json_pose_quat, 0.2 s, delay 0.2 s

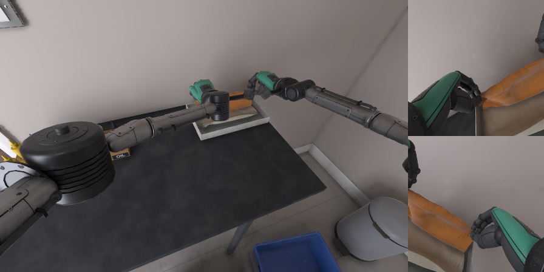R 723 -303 90, 47 17 -87, 85 17 49, 0, tips 17 44 123, 22 57 123, 5 53 123, -10 42 60, -22 40 55. L 686 -104 97, 50 3 -87, -85 -18 -49, 0, tips 16 -44 122, 21 -58 123, 4 -54 124, -10 -40 66, -21 -39 60. Base. Head -9 41. Camera 130 -13 511, 67 -11 -74, -15 -99 2
{"right": {"position": [0.723, -0.303, 0.090], "rotation": [0.133, 0.608, 0.752, 0.220], "gripper": 0.000, "thumb": [0.017, 0.044, 0.123], "index": [0.022, 0.057, 0.123], "middle": [0.005, 0.053, 0.123], "ring": [-0.010, 0.042, 0.060], "little": [-0.022, 0.040, 0.055]}, "left": {"position": [0.686, -0.104, 0.097], "rotation": [0.175, -0.744, 0.617, -0.189], "gripper": 0.000, "thumb": [0.016, -0.044, 0.122], "index": [0.021, -0.058, 0.123], "middle": [0.004, -0.054, 0.124], "ring": [-0.010, -0.040, 0.066], "little": [-0.021, -0.039, 0.060]}, "base": [0.000, 0.000, 0.000], "head": [-0.149, 0.721]}

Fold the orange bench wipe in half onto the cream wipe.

{"right": {"position": [0.703, -0.308, 0.071], "rotation": [0.133, 0.608, 0.752, 0.219], "thumb": [0.018, 0.054, 0.118], "index": [0.021, 0.046, 0.118], "middle": [0.005, 0.051, 0.122], "little": [-0.021, 0.040, 0.055]}, "left": {"position": [0.666, -0.109, 0.075], "rotation": [0.174, -0.744, 0.617, -0.188], "thumb": [0.018, -0.055, 0.118], "index": [0.020, -0.046, 0.118], "middle": [0.005, -0.050, 0.121]}, "head": [-0.151, 0.720]}
